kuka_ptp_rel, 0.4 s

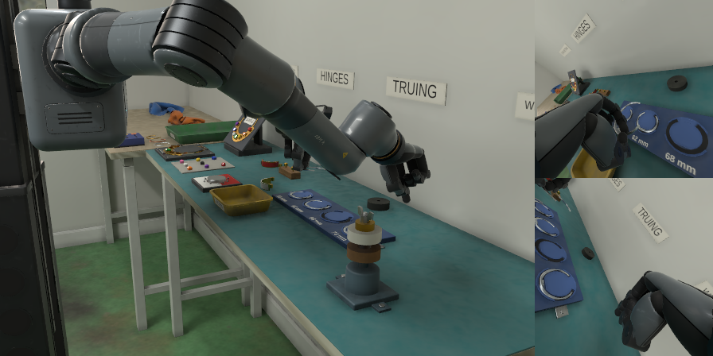R joints 68 81 -96 104 23 -7 52, 648 -248 127, 37 -1 -93, 69 68 26, 0, tips 23 43 81, 23 47 124, 6 43 75, -13 41 67. L joints 75 31 -82 106 59 -114 152, 516 22 118, 1 -1 -100, -44 -90 0, 0, tips 17 -38 107, 24 -51 109, 6 -44 69, -13 -41 62. Torso joints 653. Camera 154 -1088 433, 24 93 -27, 97 -25 -1

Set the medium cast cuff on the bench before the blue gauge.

R: PTP_REL {A1 0.52, A2 0.08, A3 -0.42, A4 0.11, A5 0.25, A6 -0.01, A7 -0.03}
L: PTP_REL {A1 9.67, A2 -13.02, A3 -12.62, A4 -5.06, A5 11.00, A6 8.86, A7 13.70}
SET_torso({t1 -1.5})
